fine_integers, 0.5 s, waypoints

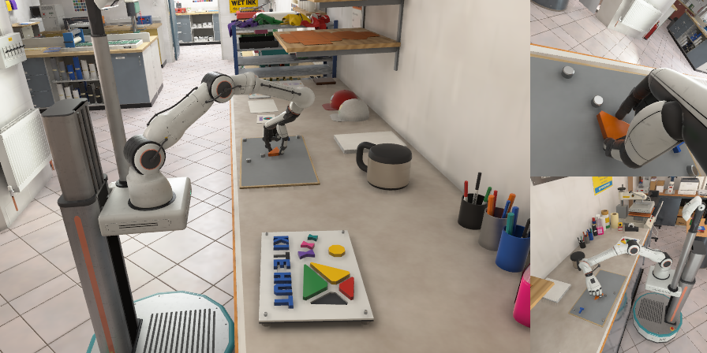R 561 415 33, 0 0 -100, -76 65 0, 21, tips 22 38 176, 21 100 178, 9 61 96, -14 57 86, -30 58 77. Base. Camera 378 -1397 764, 6 90 -43, 100 -9 -4
56077,41482,3340,-13199,28447,38,2086,2183,3832,17609,2101,9998,17769,906,6096,9583,-1381,5748,8555,-2981,5774,7733,0,0,0

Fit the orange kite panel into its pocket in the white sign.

56070,41334,3395,-13197,28444,40,644,2255,4684,17426,2201,9100,17610,908,6335,8968,-1467,6036,7975,-3046,5963,7226,-6,-2,-5
